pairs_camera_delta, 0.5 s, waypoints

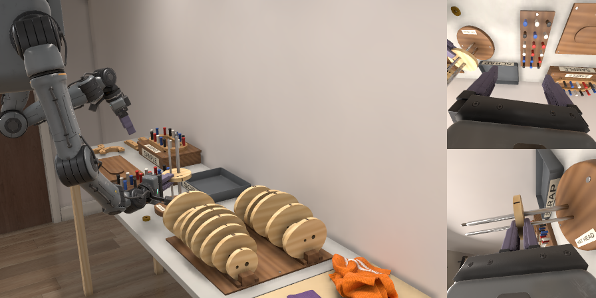R -190 105 1993, 49 -29 82, 4 95 31, 13. L -358 -82 2151, 36 85 39, -33 -27 90, 94. Base. Camera 818, -4 -95 -30

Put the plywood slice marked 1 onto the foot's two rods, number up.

R: position x=+2 y=+64 z=+20 rotation rx=-0.4 ry=-0.1 rz=+0.0 grip=+34 | L: position x=+0 y=+0 z=+0 | base forward=+0 left=+0 turn_left=+0.0
